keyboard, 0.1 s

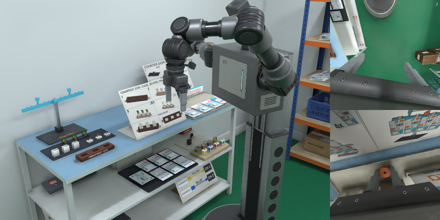R 69 884 2388, 0 100 0, 72 0 70, 29. L 32 471 1231, 0 100 0, 44 0 -90, 110. Base. Camera 1703, -1 38 93, 100 2 0

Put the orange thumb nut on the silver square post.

R> a2 r16 s2 q2 x28
